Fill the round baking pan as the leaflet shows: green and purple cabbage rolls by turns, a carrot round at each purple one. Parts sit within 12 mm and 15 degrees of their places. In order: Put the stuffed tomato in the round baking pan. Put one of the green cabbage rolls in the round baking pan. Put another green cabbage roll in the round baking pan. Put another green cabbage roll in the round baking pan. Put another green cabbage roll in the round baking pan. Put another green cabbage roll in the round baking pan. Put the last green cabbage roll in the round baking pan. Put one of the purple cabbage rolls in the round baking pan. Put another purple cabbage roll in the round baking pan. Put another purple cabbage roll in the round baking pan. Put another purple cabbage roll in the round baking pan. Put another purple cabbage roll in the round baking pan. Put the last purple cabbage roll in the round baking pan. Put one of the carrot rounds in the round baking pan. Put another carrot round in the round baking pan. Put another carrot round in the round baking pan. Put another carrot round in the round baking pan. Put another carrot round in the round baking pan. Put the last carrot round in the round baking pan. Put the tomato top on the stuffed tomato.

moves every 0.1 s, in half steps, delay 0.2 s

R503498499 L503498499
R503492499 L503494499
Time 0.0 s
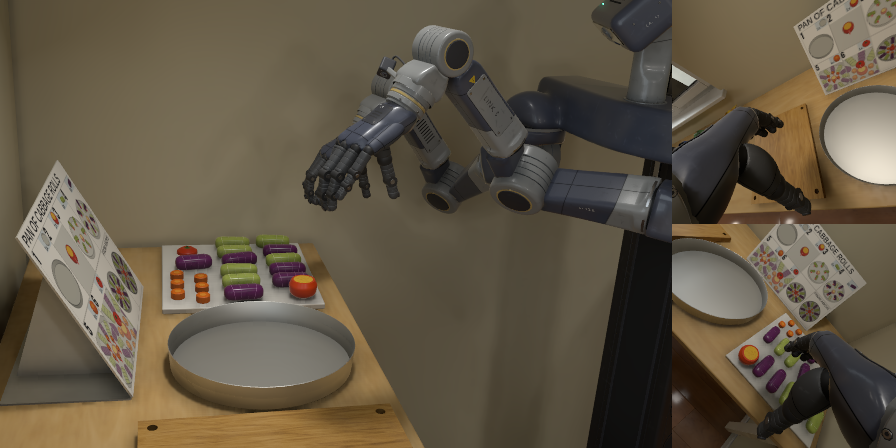C518 R506619641500600500413500451096t515488623i521606624m504606625r487607622l472604602e566625689 L511587535500600500587500549096t515512623i521394624m504394625r487393622l472396602e580589577

R503478499e500482500 L504480499e500482500
R503464499e503466499 L504462499e500464500
R504454499e500456500 L504452499e500454500
R504452499e497456501 L504452499e499456497
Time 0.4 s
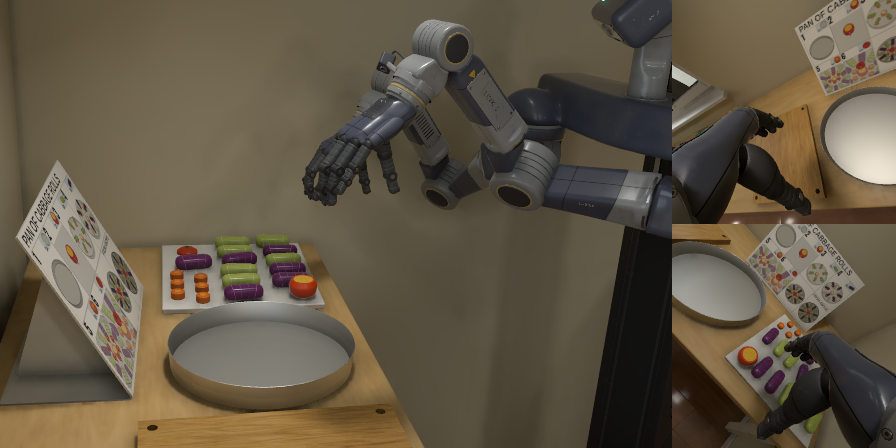C518 R506615641501600500413500451096t515488623i521606624m504606625r487607622l472604602e566621689 L510582536500600500587500549096t515512623i521394624m504394625r487393622l472396602e580584577

R503454499e498458499 L503456499e499458497
R502468501e505468497 L503468499e501466503
R502486501 L503486499
hold
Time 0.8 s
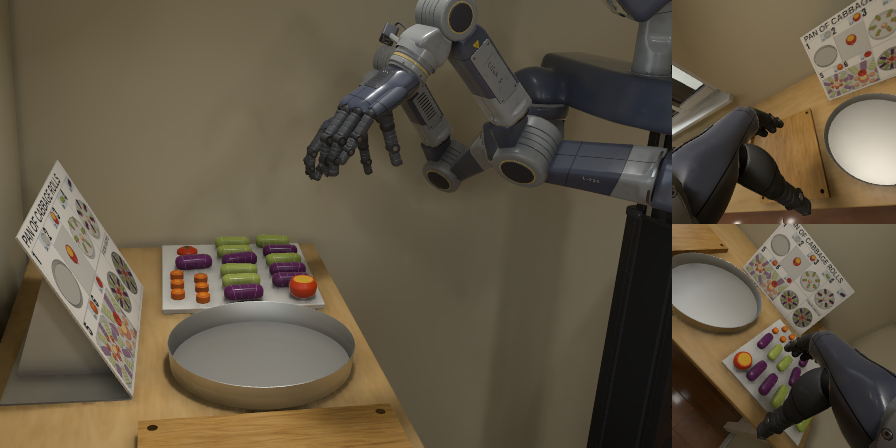C518 R506605641501600500413501451096t515488623i521606624m504606625r487607622l472604602e566612689 L511572535500600500587500549096t515512623i521394624m504394625r487393622l472396602e580575577

hold
R503496499
hold
hold
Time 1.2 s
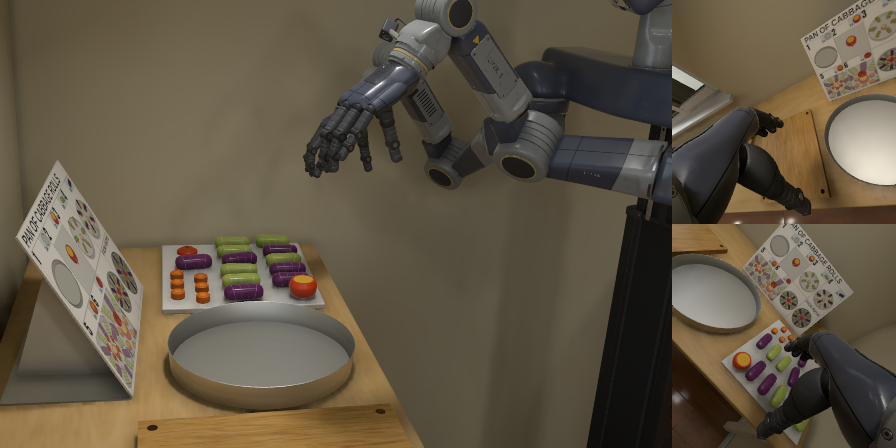C518 R506605641501600500413501451096t515488623i521606624m504606625r487607622l472604602e566611689 L510573535500600500587500549096t515512623i521394624m504394625r487393622l472396602e580574577

B507500498
B519500494
B531500489
B541499486
B546499485
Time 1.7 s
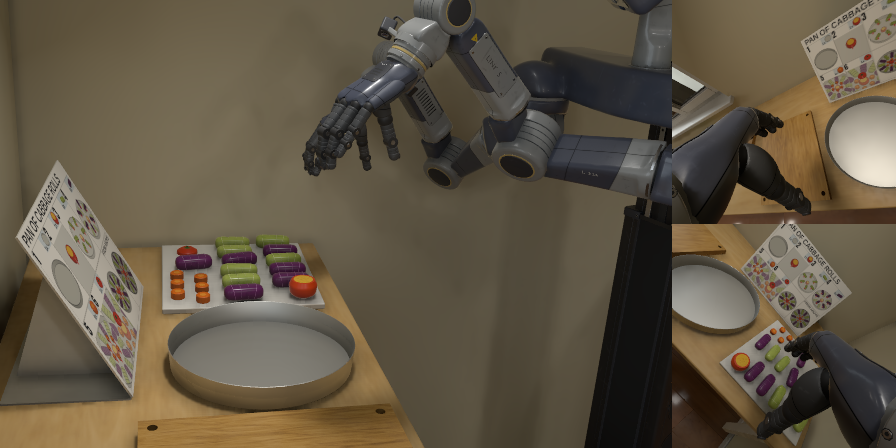C518 R503605641500600500412500452096t515488623i521606624m504606625r487607622l472604602e561611686 L507572535500600500588500548096t515512623i521394624m504394625r487393622l472396602e573574574

B546500485
B540500487
B531499490
R512494502 B518499494
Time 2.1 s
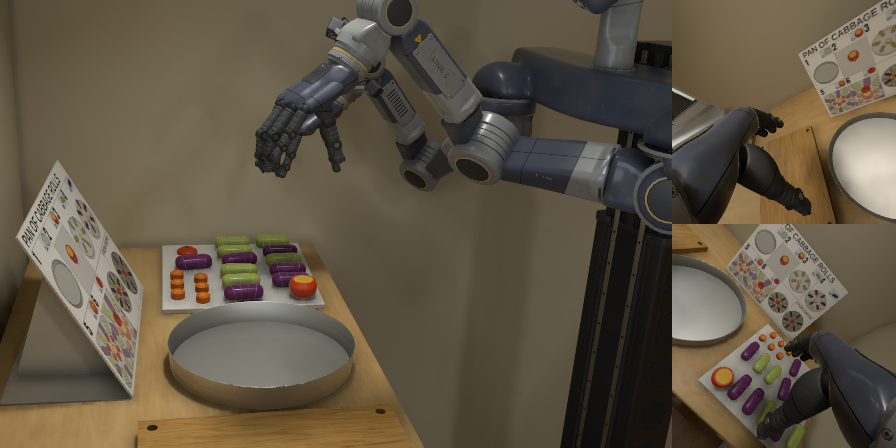C518 R485606636501600500410501456096t515488623i521606624m504606625r487607622l472604602e548611680 L484573531501600500590499543096t515512623i521394624m504394625r487393622l472396602e555574567

hold
hold
hold
hold
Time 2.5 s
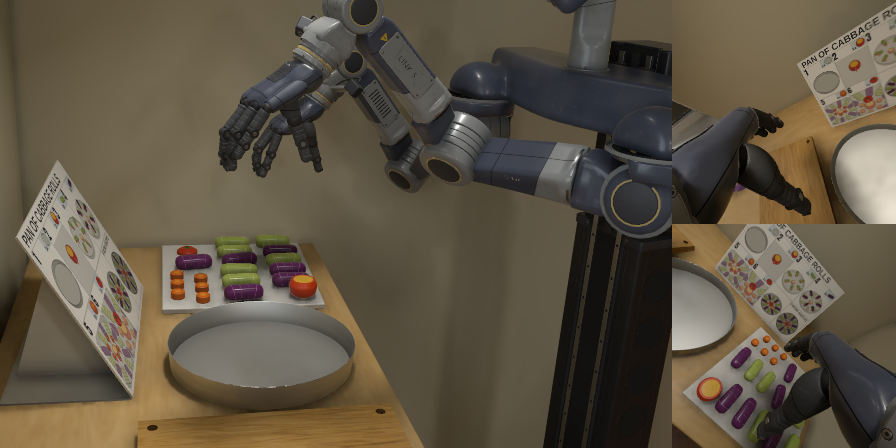C518 R481605636501600500409501458096t515488623i521606624m504606625r487607622l472604602e545611679 L478573530500600500591500542096t515512623i521394624m504394625r487393622l472396602e551574567

hold
hold
hold
hold
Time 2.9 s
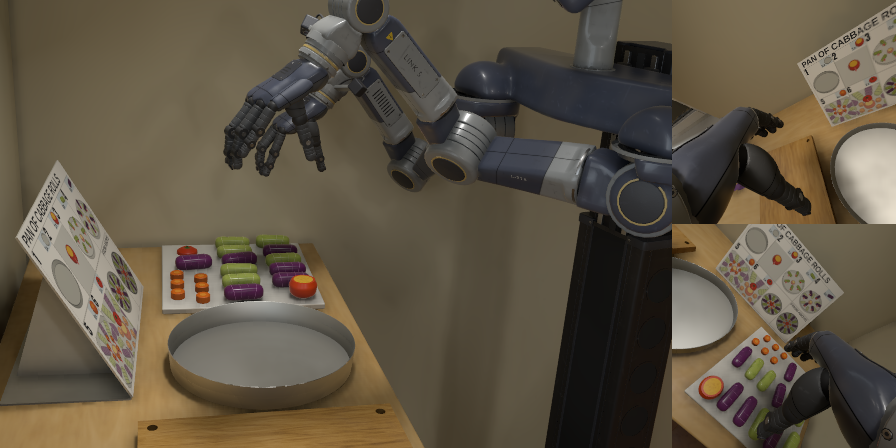C518 R481605636501600500409501458096t515488623i521606624m504606625r487607622l472604602e545611679 L478573530500600500591500542096t515512623i521394624m504394625r487393622l472396602e551574566

L506498500
R503498499i499500500m500496500
Ri497500500m500476497r500484501l500495502
Ri496500500m501449480r500456492l502471507
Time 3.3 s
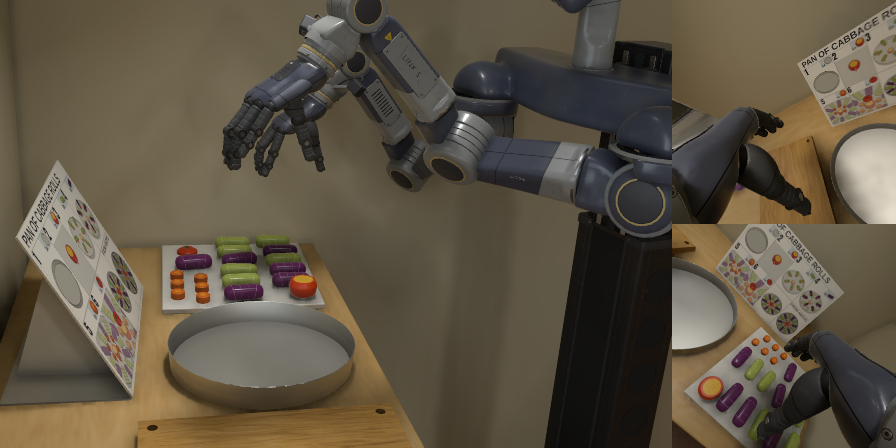C518 R482605636500600500409500458096t515488623i521606624m504606625r487607622l472604602e545611679 L479573530500600500591500542096t515512623i521394624m504394625r487393622l472396602e551575566

Ri495500500m502445456r502438465l506442491
Rm502466457r503452448l507442463
Rm501488473r502479458l505467455
Rl501493467
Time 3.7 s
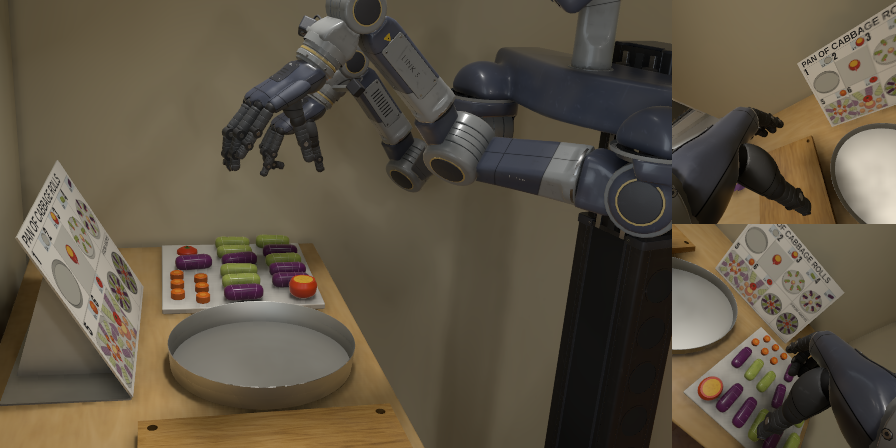C518 R481605636501600500409501458074t515488623i516605624m505549594r488549601l475557603e545611679 L478573530500600500591500542096t515512623i521394624m504394625r487393622l472396602e551575566

Rm500499495r500500495l500500489
Rr500500498l501500498
Rr500500498l501500498
R503500499t500505502i500490502r500501497l500501497 L504498495
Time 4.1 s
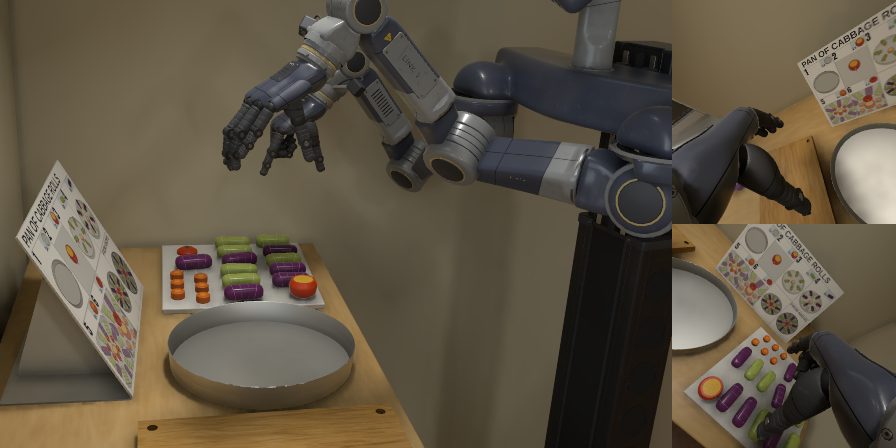C518 R481605636501600500409500458072t515488623i515605624m506544576r490540570l479538562e545611679 L478573530500600500591500542096t515512623i521394624m504394625r487393622l472396602e551575566

R503502497500498500500t500512502i500484502 L507498485
R506506496500496500500t500511501r500500498l500500499 L513498473
R507514492500494500500t500511500i500496500 L521500450
R508520490500492500500t500499500i500500499 L529500427
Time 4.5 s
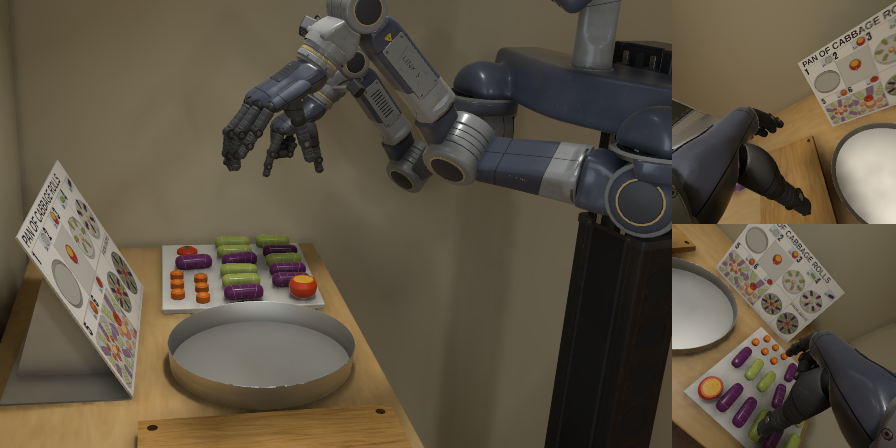C518 R481606636501600500410501457058t515496625i515593626m506544575r490540567l479539560e545612679 L479573528500600500591500542096t515512623i521394624m504394625r487393622l472396602e550575565

R508528488500488500500t500508501i500489500m500500498r500500499l500500499 L536498407e482494473
R510536484500484500500t500503500i500498500m500500499r500501500l501500500 L541498391
R512544483499482502500t500510500i500493501m500500499r500500499l500500499 L546500383
R513552481499480502500t500498499i500505500m500500501r500500501l500500501 L547500381
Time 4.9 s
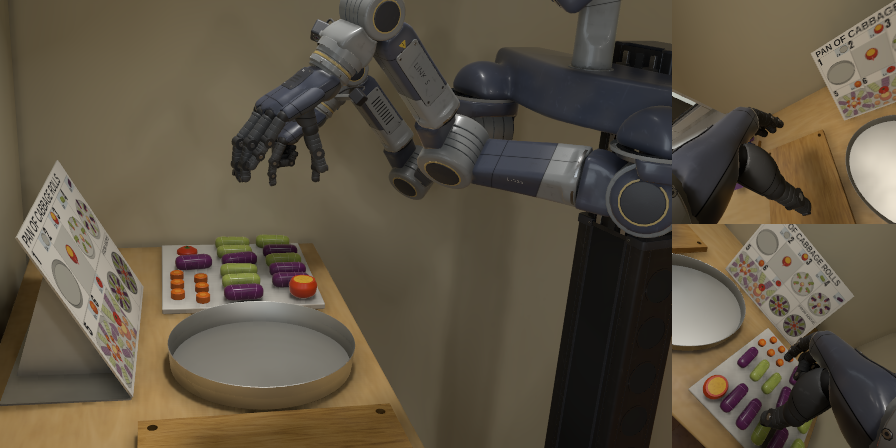C518 R483613633501600500414501448045t515505625i515584626m506544573r490540566l479539559e548618676 L486573508500600500591500542096t515512623i521394624m504394625r487393622l472396602e546574559

R514558477500476500500t500498499 L544498382e474478440
R517560476502474501500 L544498382
R517558476501474503500e528536474 L546498383
R514554477500476500500e524532479 L546500383
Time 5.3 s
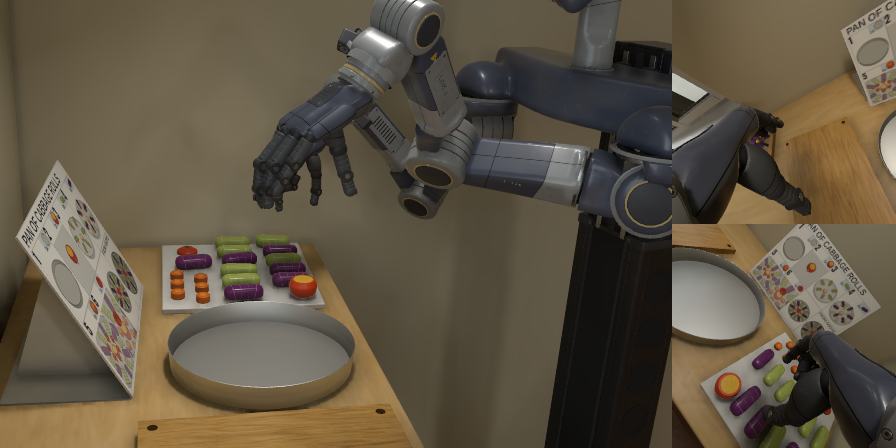C518 R485626629500600500425500434047t515504624i515589626m506544574r490540567l478539560e554627669 L496573481500600500591500542096t515512623i521394624m504394625r487393622l472396602e540570544

R513550481500480500500e520528477 L546500383
R512546483500482500500 L546500383
R511540485500484500500 L544498384e499476403
R508534488500488500500 L542498388e507474405
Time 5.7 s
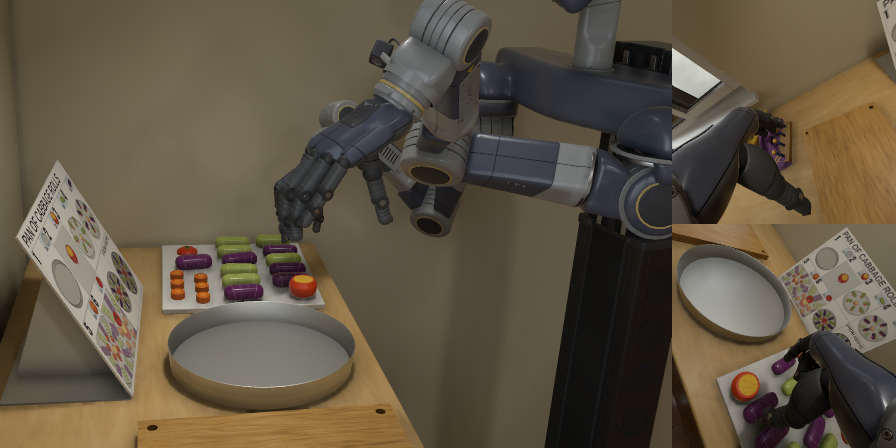C518 R488636625500600500436500423047t515504624i515589626m506544574r490540567l478539560e559634664 L505573458500600500591499542096t515512623i521394624m504394625r487393622l472396602e537565524

R507528492500492500500 L538498405e511482419
R506524494500494500500e507520473 L531500426e511488436
R503520497e502522469 L521498450
R502516501500498500500e499518477 L512500470
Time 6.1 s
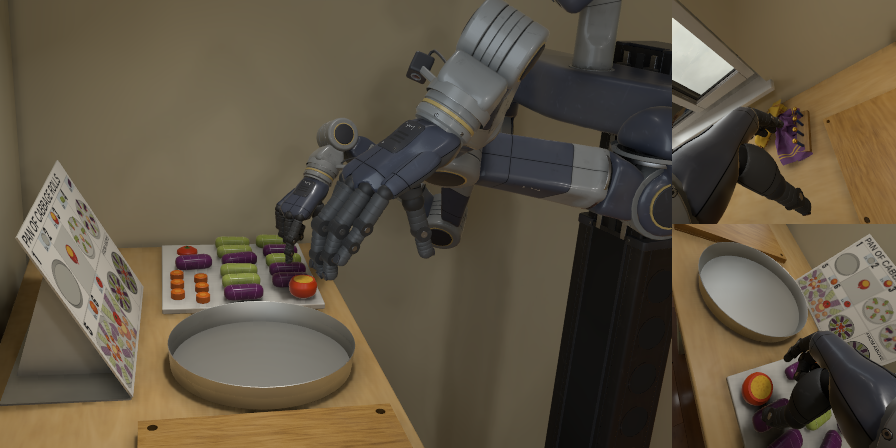C518 R489645622500600500443500418048t515504624i515589626m506544574r490540567l478539560e562638659 L514573434500600500591499542096t515512623i521394624m504394625r487393622l472396602e539560506

R502508501e499512483 L506500487
R502504501e499510485
hold
hold
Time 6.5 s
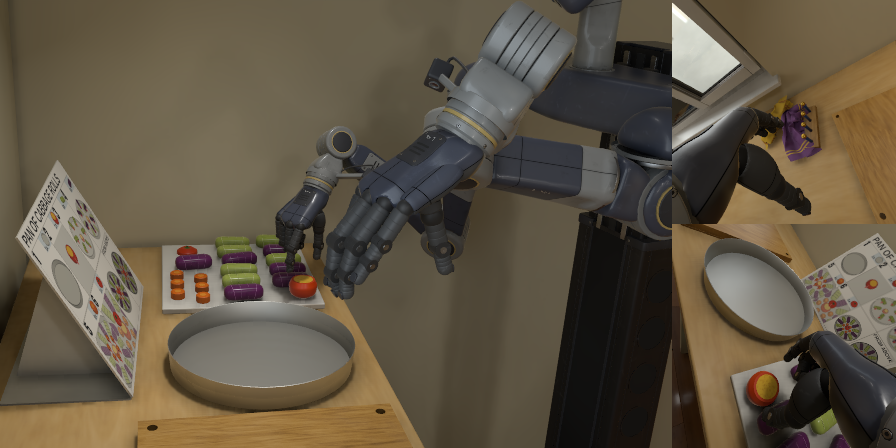C518 R489647622500600500444500417048t515504624i515589626m506544574r490540567l478539560e562641654 L515573430500600500591500542096t515512623i521394624m504394625r487393622l472396602e540560503

hold
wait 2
R504498499 L504498499
hold
hold
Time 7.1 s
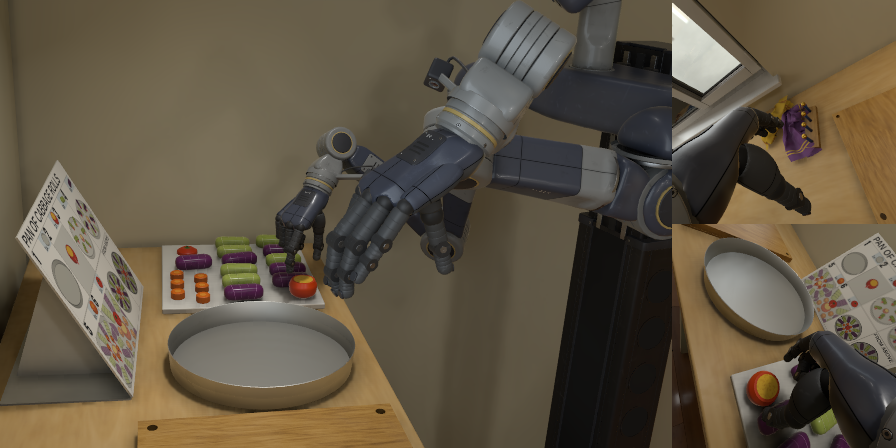C518 R489647622500600500444500417048t515504624i515589626m506544574r490540567l478539560e562641654 L515573430500600500591500542096t515512623i521394624m504394625r487393622l472396602e540560503

hold
R501506503
R501516503e504514476
R501530503e507524456
R502540501501500503500e510526446
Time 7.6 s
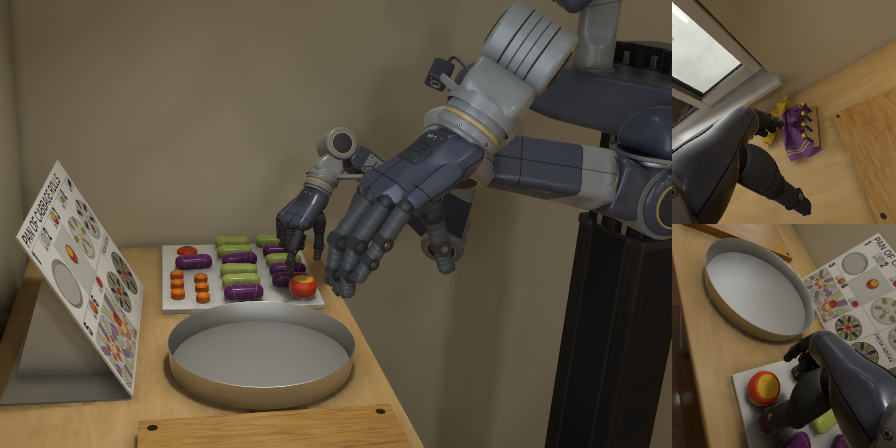C518 R489648622500600500444500417048t515504624i515589626m506544574r490540567l478539560e563643652 L515573430500600500591500542096t515512623i521394624m504394625r487393622l472396602e540560503

R502540501e510524446
R502534501e506518451
R503524499500500500500e501512465 L504498501
R503514499e499506478
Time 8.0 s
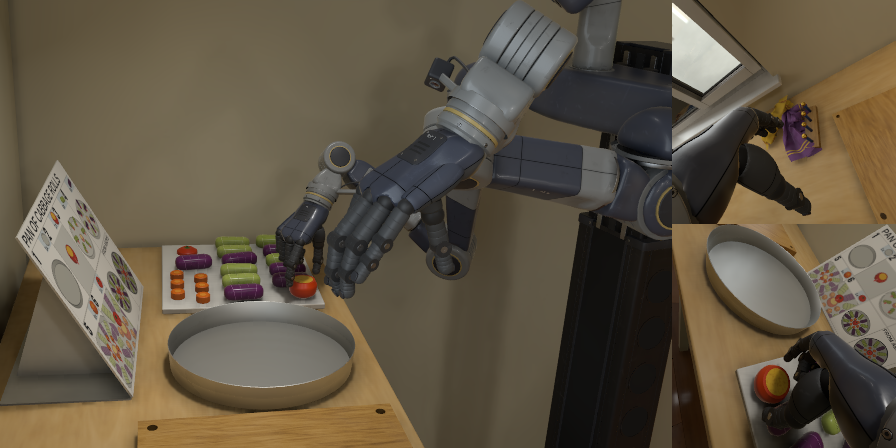C518 R489658622499600500444500417048t515504624i515589626m506544574r490540567l478539560e565648640 L515573430500600500591500542096t515512623i521394624m504394625r487393622l472396602e540560503

R502506501e499502491
hold
hold
Rt500505500i500497500
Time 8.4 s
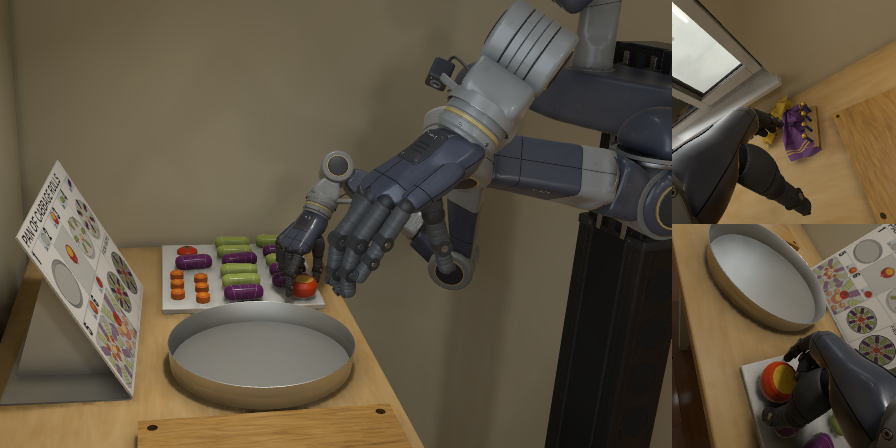C518 R489660622499600500444500417048t515504624i515589626m506544574r490540567l478539560e565649637 L515573430500600500591500542096t515512623i521394624m504394625r487393622l472396602e540560503

Rt500506500i500496500
Rt500506500i500496500
Rt500505500i500496500
Rt500505500i500496500
Ri500496500
Rt500504500i500495500
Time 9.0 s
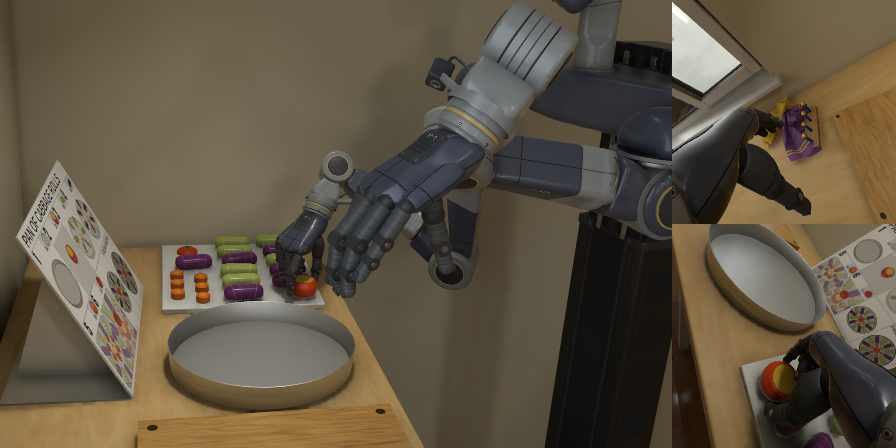C518 R489660622499600500444500417036t515513624i515582626m506544574r490540567l478539560e565649637 L515573430500600500591500542096t515512623i521394624m504394625r487393622l472396602e540560503

Ri500495500
Rt500499500i500499500
Rt500503500i500496500r500500499l500500499
Rt500508499i501492499m500500497r500500497l501500498
Rt500512499i501489499l501500497
R502498501m500500497r500500497
R502488501t501513499i501488499m500500497r500500497l501500497
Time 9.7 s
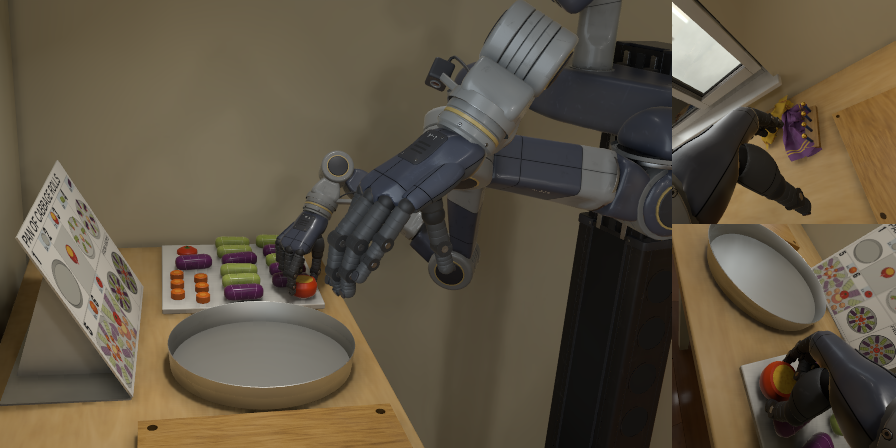C518 R489660622499600500444500417032t515515624i515579626m506544573r490540565l479539558e565649637 L515573430500600500591500542096t515512623i521394624m504394625r487393622l472396602e540560503

R503476499i501488498m500500497r500500497e487496508
R501458496m500500497r500500497l501500498e475494517
R501442492500498500500m500500497r500500497l500500498
R497438478500494500500
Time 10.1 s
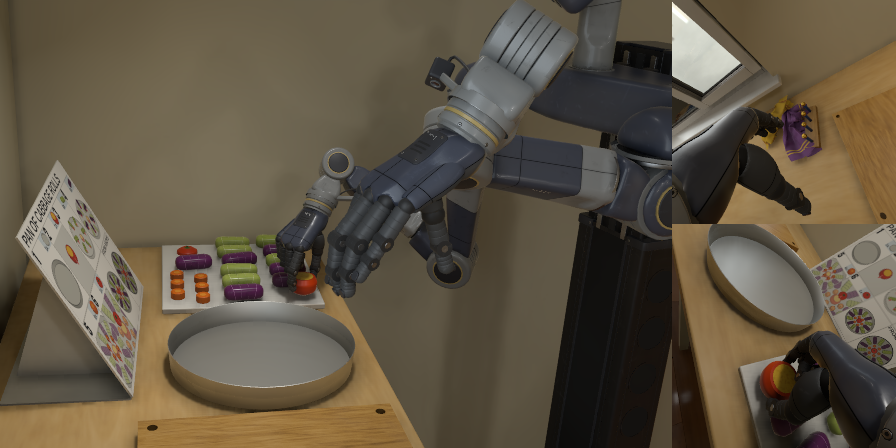C518 R489656622499600500444500417030t515516624i515578626m506544569r490540561l479539555e563648639 L515573430500600500591500542096t515512623i521394624m504394625r487393622l472396602e540560503

R493446459500490500500m500500497r500501497l500501498e458474549
R488466437500486500500e456476536
R481484418500482500500m500500497l500501498
R477496399498478499500
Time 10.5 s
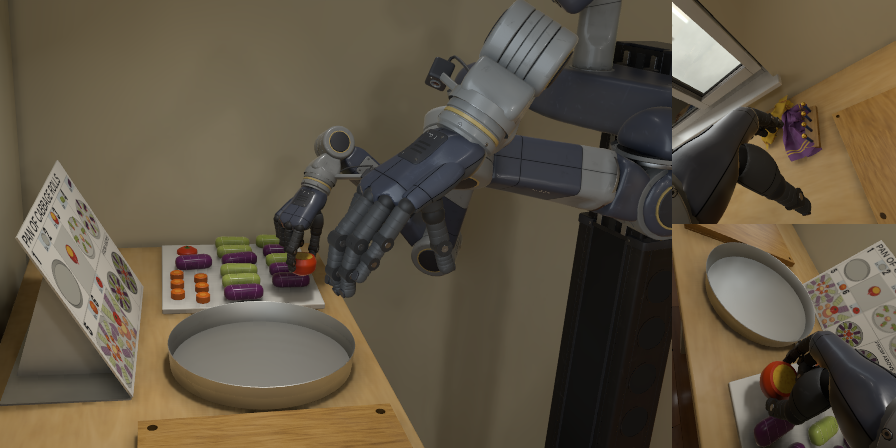C518 R488644615499600501448500414030t515516624i515578625m506544565r490540558l479540553e553643648 L515572430500600500591500542096t515512623i521394624m504394625r487393622l472396602e540560503

R475502386497474501500m500501498r499501499l500501499
R475508380499470502500
R475512380499468502500
R475512386499472502500r500502499l500501500
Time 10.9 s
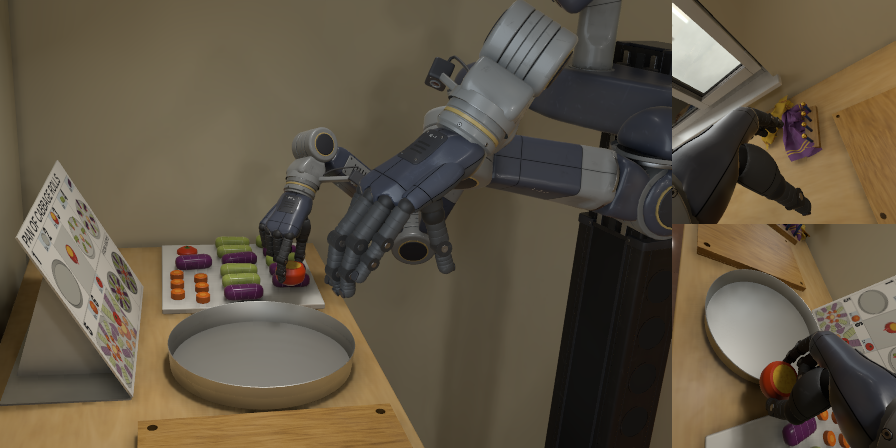C518 R482644589500600501468501405031t515516624i515578625m506545563r490541557l478541551e538639647 L515573430500600500591500542096t515512623i521394624m504394625r487393622l472396602e540560503

R477512395499476502500
R481510413497480501500
R486506434497486501500
R491504457499490502500
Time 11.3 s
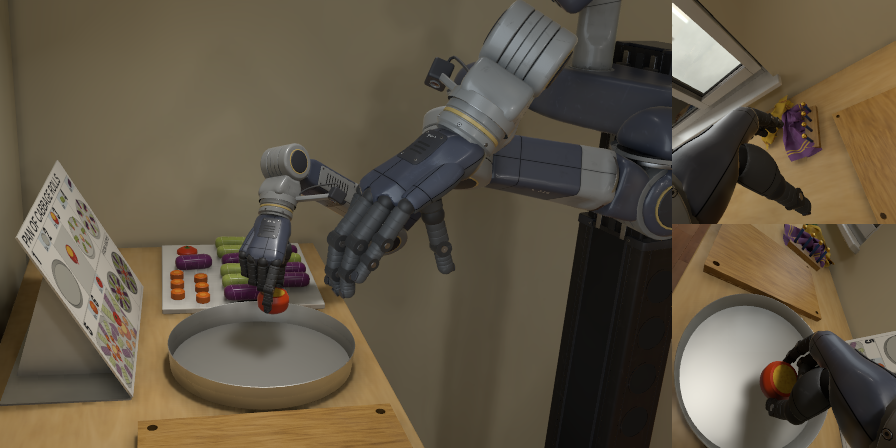C518 R477647567500600501486501401031t515516624i515578625m506545562r490543556l478542551e523633640 L515573430500600500591500542096t515512623i521394624m504394625r487393622l472396602e540560503

R496502475499494502500
R499500489
hold
hold
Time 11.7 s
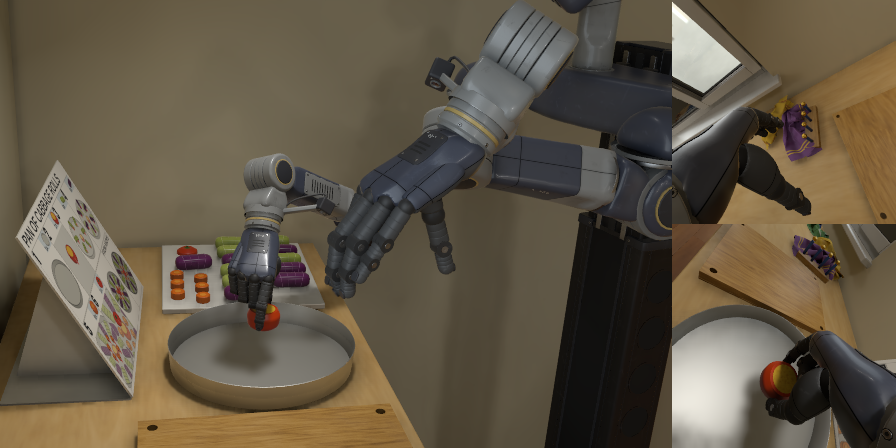C518 R475648559499600501492501400031t515516624i515578625m506545562r490543556l478542551e519631636 L515573430500600500591500542096t515512623i521394624m504394625r487393622l472396602e540560503

hold
hold
R502508501
R502518501
R504534501
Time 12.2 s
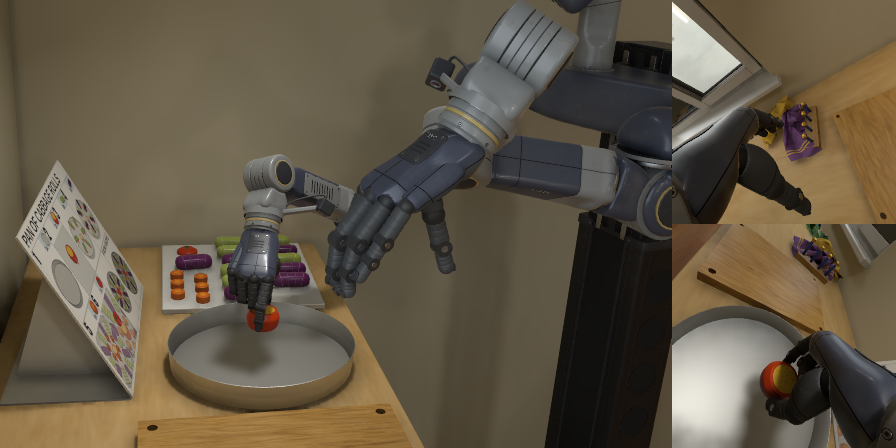C518 R475649559499600500492500400031t515516624i515578625m506545562r490543556l478542551e520632636 L515573430500600500591500542096t515512623i521394624m504394625r487393622l472396602e540560503

R504546501
R504546501
R502538501
R502526501
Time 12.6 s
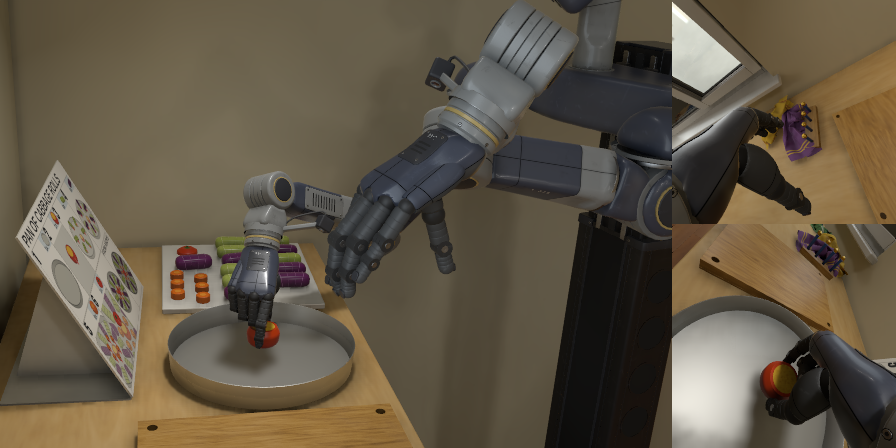C518 R475658559499600500492500400031t515516624i515578625m506545562r490543556l478542551e524635636 L515573430500600500591500542096t515512623i521394624m504394625r487393622l472396602e540560503

R502516501
hold
hold
hold
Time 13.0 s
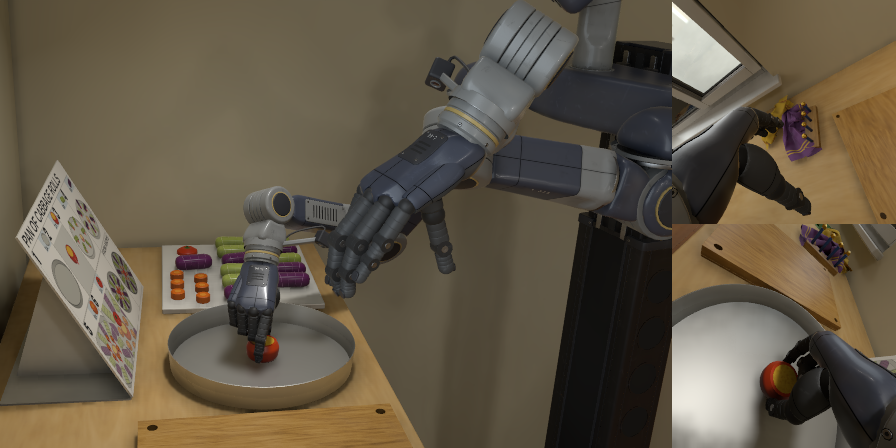C518 R475662559499600500492500400030t516516624i515578625m506545562r490543556l478542551e526637636 L515573430500600500591500542096t515512623i521394624m504394625r487393622l472396602e540560503

Rt500506499i500494499
R502496501t500501500i500499500
Rt500498500i500501500
R502494501t500497500i500503500
R502486501t500497500i500503500
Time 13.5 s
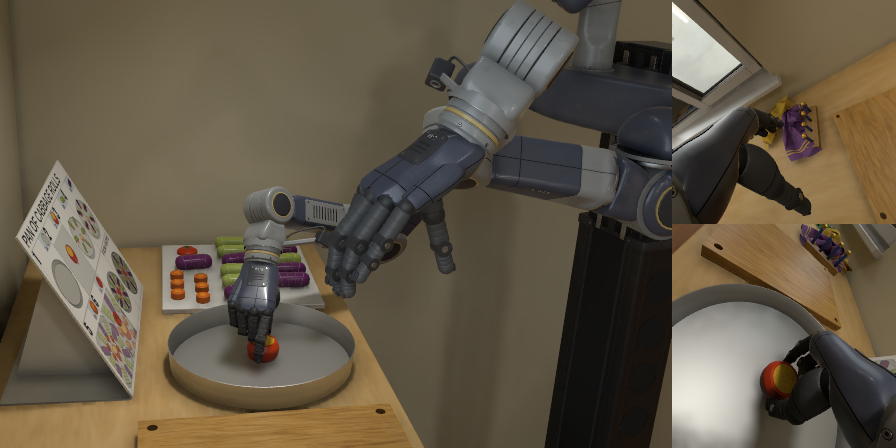C518 R475662559499600500492500400033t515515624i515579625m506545562r490543556l478542551e526637636 L515573430500600500591500542096t515512623i521394624m504394625r487393622l472396602e540560503

R502476501t500495500i500505500m500499503r500499502l500499501
R500458506i500504500m500499507r500500504l501498505
R499444515500498500500i500502500m500499508r500499503l500499503
R495446532t500499500m500499507r500498506l501498505
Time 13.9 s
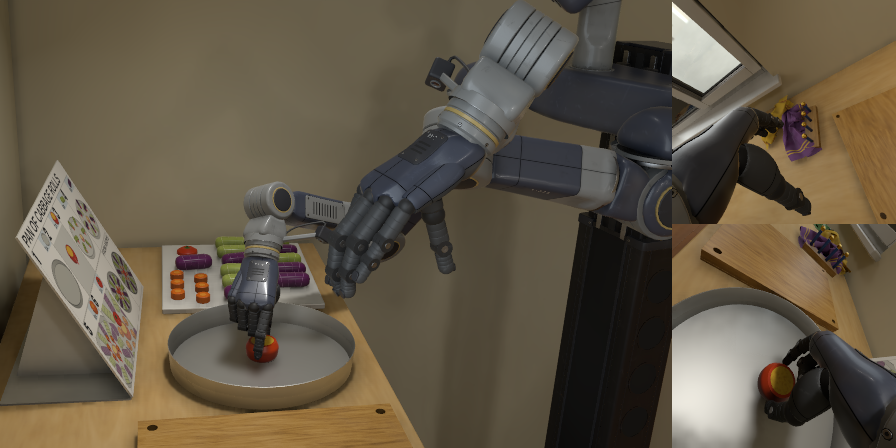C518 R475656559499600500492500400039t515510624i515584625m506544566r490542558l478541553e524635636 L515573430500600500591500542096t515512623i521394624m504394625r487393622l472396602e540560503

R490458554501496498500m500500505r500498505l500499504
R484476577r500499505e501486534
R480492597500494500500r500500502e511490542
R477502612500492500500m500500501r500500502l501500501
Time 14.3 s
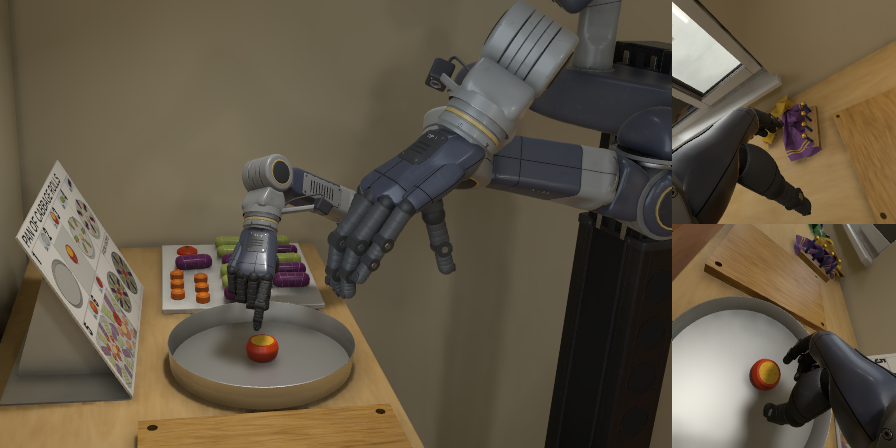C518 R473647568499600500494500400040t515509624i515585625m506543573r490540564l478539558e522632641 L516573430500600500591500542096t515512623i521394624m504394625r487393622l472396602e540560503

R474504620500492500500l501500501
R473508622500490500500
R473512622501488498500
R473514622501490498500e499472540
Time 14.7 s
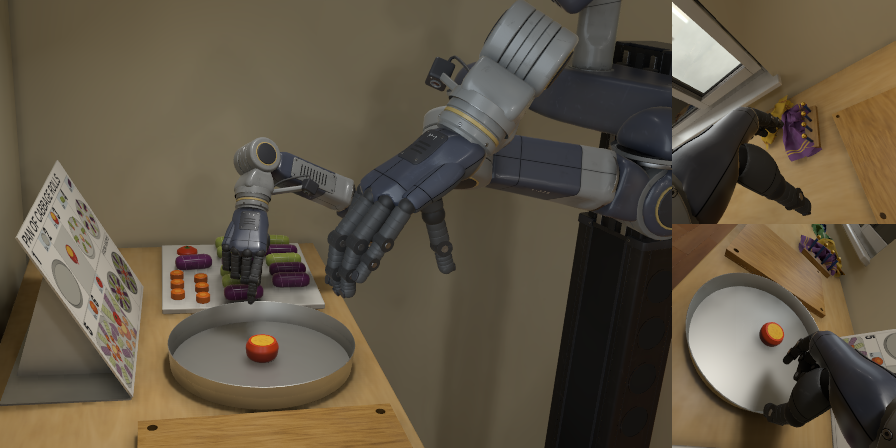C518 R467648593499600500500500400040t515509624i515585625m506543574r490540566l479539559e526630650 L515573430500600500591500542096t515512623i521394624m504394625r487393622l472396602e540560503

R474512620502492501500e495466539
R475510616502492501500e491466533
R477508611502492501500e487462527
R481508593502494501500e484464522
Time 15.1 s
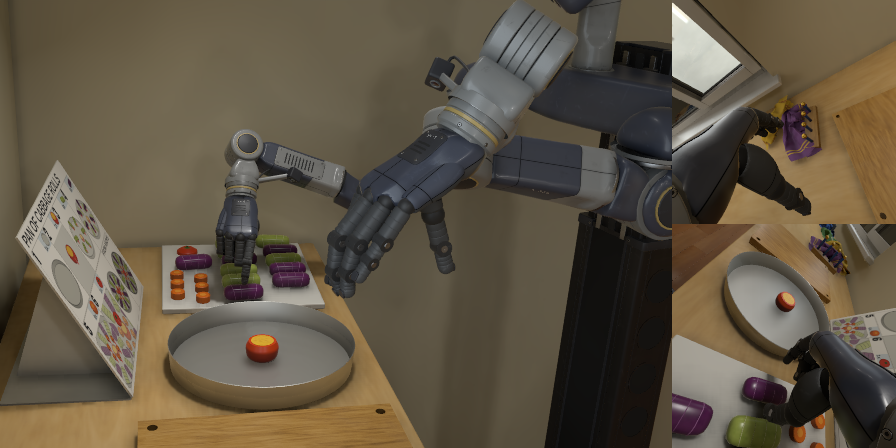C518 R461651620500600500508500400040t515509624i515585625m506543574r490540566l479539559e526624658 L515572430500600500591500542096t515512623i521394624m504394625r487393622l472396602e540560503

R486506571502496501500
R492502548
R495498528502498501500
R500500513
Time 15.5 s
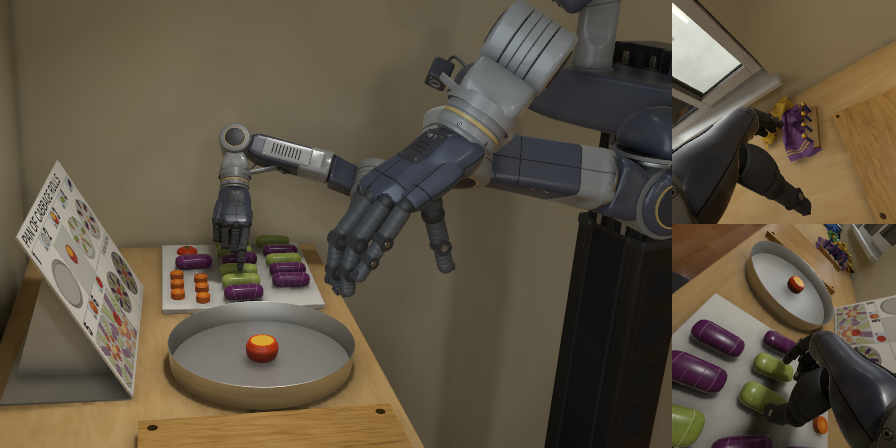C518 R456653639500600500512500401040t515509624i515584625m506543574r490540566l479539559e523617662 L515573430500600500591500542096t515512623i521394624m504394625r487393622l472396602e540560503

hold
R503498499
hold
hold
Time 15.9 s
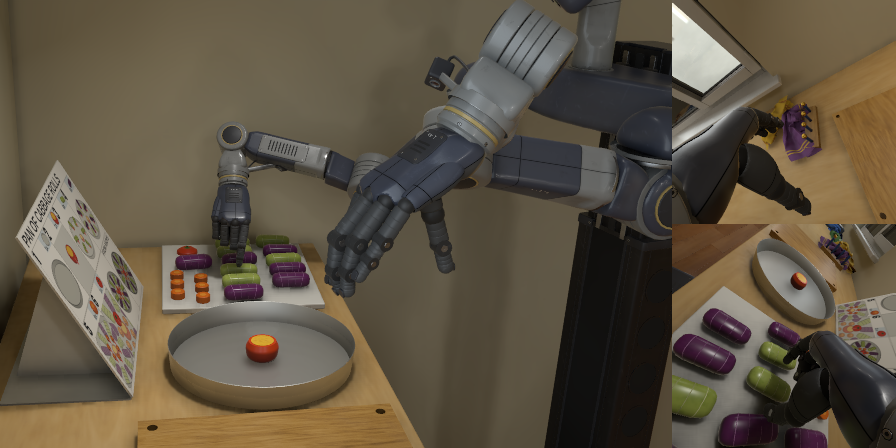C518 R456653642500600500512500401040t515509624i515584625m506543574r490540566l479539559e523616662 L515573430500600500591500542096t515512623i521394624m504394625r487393622l472396602e540560503

hold
R503500499t500508500i500491500
R503502499t500511500i500489500
R503508499t500501500i500498500
R503512499t500505499i501495499m500500499r500500499l500500499
R503516497t500502500i500497500m500500501r500499500l500500501
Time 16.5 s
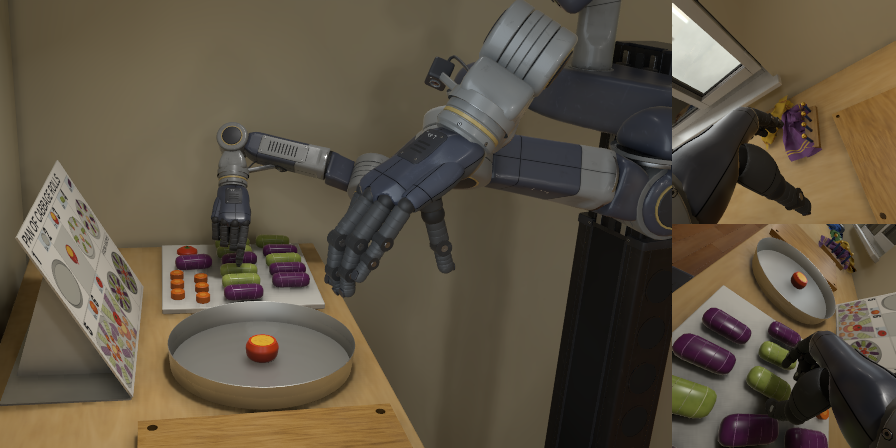C518 R456655642500600500512500401030t515515625i515577625m506543574r490540566l479539559e523617662 L515573430500600500591500542096t515512623i521394624m504394625r487393622l472396602e540560503

R503518497m500500501r500500501
R503520499t500499500i500500501m500500501r500500501l500500501
R503520499t500505499i500495499m500500499r500501499l500500499
R504516499t500502500i500499500m500500499r500500499l500500499
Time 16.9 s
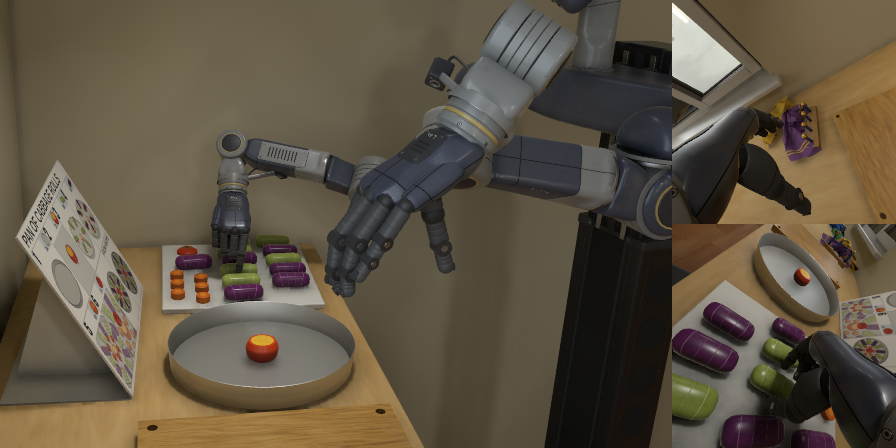C518 R456659642500600500512500401026t515518624i515574626m506543575r490540567l479539560e523618661 L515573430500600500591500542096t515512623i521394624m504394625r487393622l472396602e540560503

R503512499t500504500i500496500
R502510501t500500501i500502501
R503510499m500500501
R503506499
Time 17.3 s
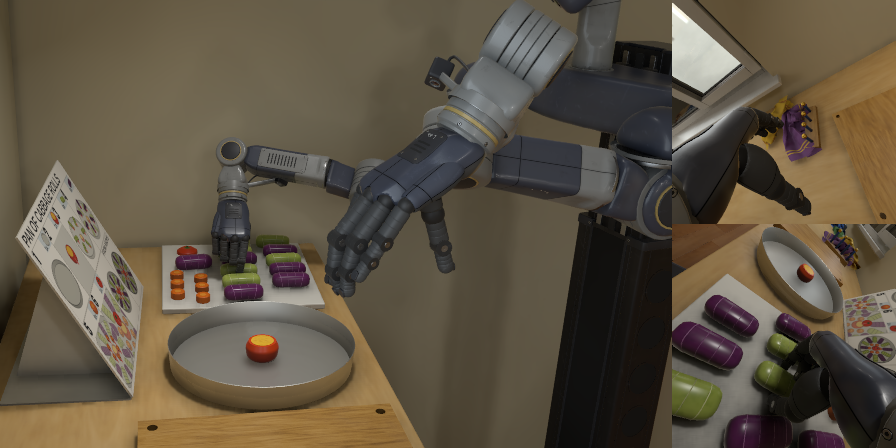C518 R456662642500600500512500401021t515521624i515571625m506543574r490540566l478539559e524619661 L515573430500600500591500542096t515512623i521394624m504394625r487393622l472396602e540560503

Ri499502500
hold
R503504499
Rt500499499i499503500
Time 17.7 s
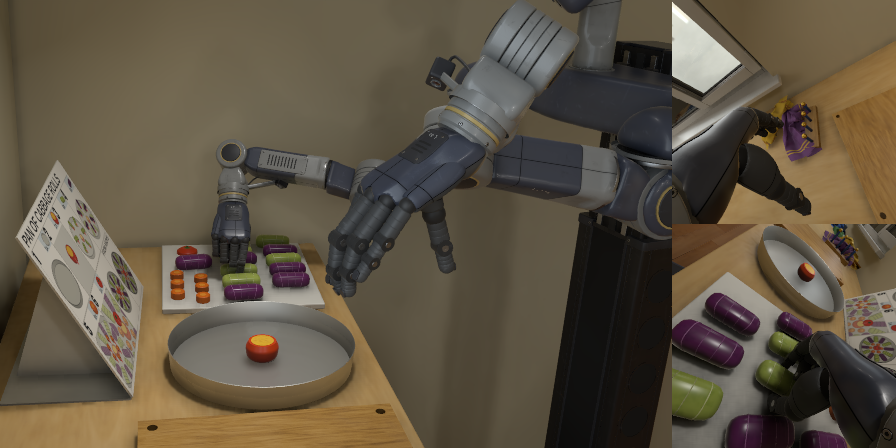C518 R456662642500600500512500401022t515521625i515572625m506543574r490540566l478539559e524619660 L516573430500600500591500542096t515512623i521394624m504394625r487393622l472396602e540560503

hold
hold
R503498499
R503492499i499504500
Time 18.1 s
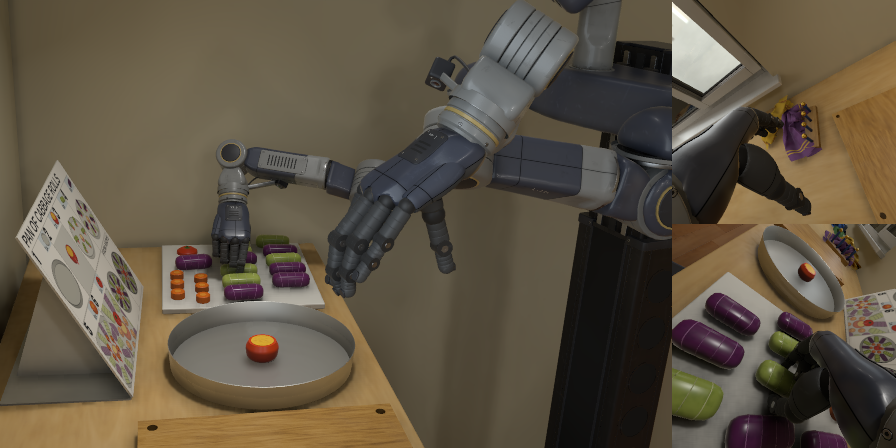C518 R456663642500600500512500401023t515520624i515572625m506543575r490540566l478539559e524619660 L515573430500600500591500542096t515512623i521394624m504394625r487393622l472396602e540560503

hold
Ri500499500
hold
hold
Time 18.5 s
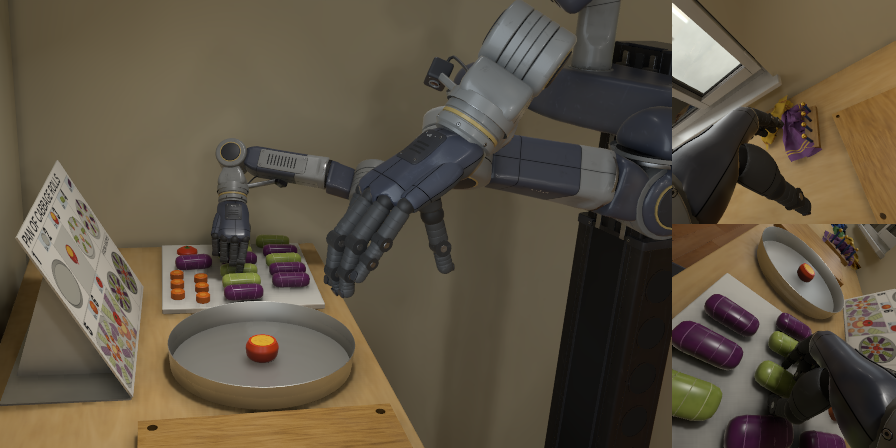C518 R456662642500600500512500401024t515520624i515575625m506543575r490540566l478539559e524619661 L515573430500600500591500542096t515512623i521394624m504394625r487393622l472396602e540560503

Rt500500501
hold
Rt500504500i500495500
Rt500505500
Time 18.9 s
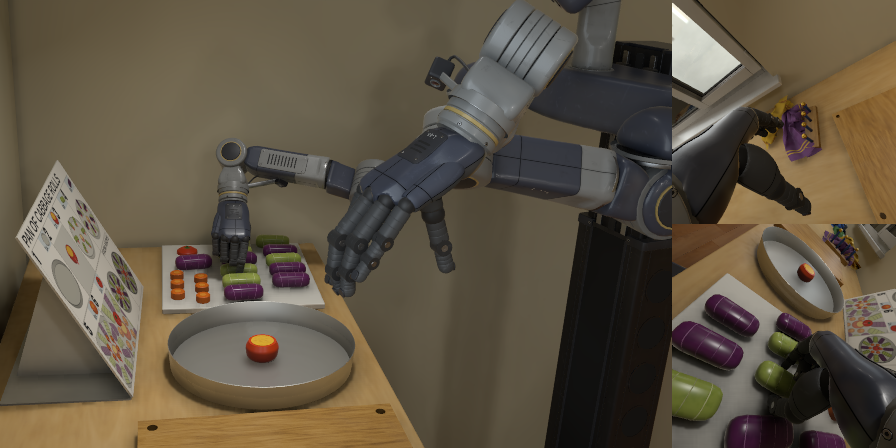C518 R456662642500600500512500401024t515520624i515574625m506543574r490540566l478539559e524619661 L515573430500600500591500542096t515512623i521394624m504394625r487393622l472396602e540560503

Rt500505500i500495500
Rt500504500i500495500
Rt500499500i500497500
Rt500504499i501496499m500500499
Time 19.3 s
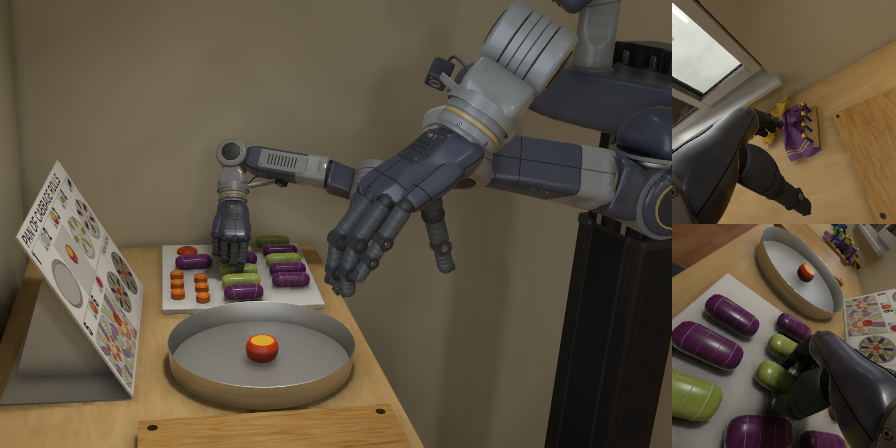C518 R456662642500600500512500401017t515524625i515569626m506543574r490540566l478539559e524619661 L515573430500600500591500542096t515512623i521394624m504394625r487393622l472396602e540560503

Rt500508498i501492498m500500497r500501498l501500498
Rt501512497i501489497r500500497
R502494501m500500497r500500497l501500497
R503486499t501511498m500500497r500500497
